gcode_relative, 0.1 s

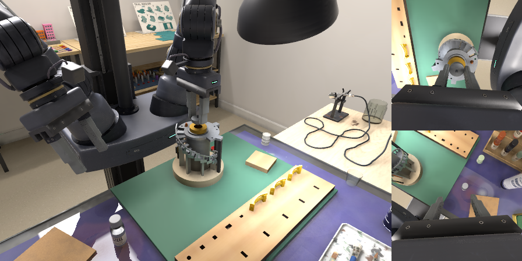R 363 -260 199, 35 25 -91, 57 -82 0, 61. L 354 20 188, 0 0 -100, -100 0 0, 33. Base. Camera 795 -361 488, -66 56 -51, 65 76 0

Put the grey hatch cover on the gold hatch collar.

T2 G91 G1 X0.1 Y-0.1 Z-1.3 A0.0 B0.0 C0.0 S31.7
